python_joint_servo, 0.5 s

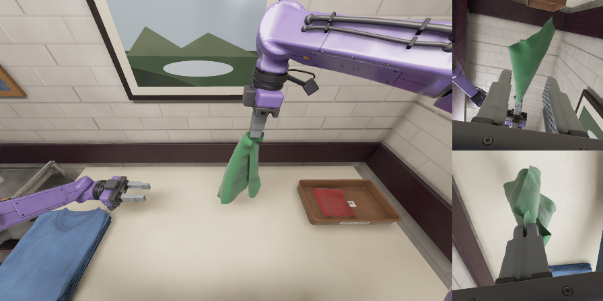R joints 147 20 56 83 0 -107 -12, 477 -76 504, 0 8 -100, -100 -5 0, 2. L joints 111 70 32 86 41 -96 -98, 457 296 251, 1 -100 -9, 100 1 0, 38. Torso joints 816. Base. Head 0 43. Camera 133 0 758, 73 0 -68, 0 -100 0
right.servo_j([2.571, 0.357, 0.972, 1.454, -0.007, -1.867, -0.211])
right.gripper.move(0.002)
left.servo_j([1.937, 1.230, 0.561, 1.506, 0.722, -1.668, -1.708])
left.gripper.move(0.038)
torso.move(0.816)
base.move(0.000, 0.000, 0.000)
head.move(0.001, 0.750)

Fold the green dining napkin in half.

right.servo_j([2.541, 0.348, 1.041, 1.389, 0.007, -1.988, -0.095])
right.gripper.move(0.005)
left.servo_j([1.937, 1.231, 0.561, 1.506, 0.722, -1.668, -1.707])
head.move(0.000, 0.750)
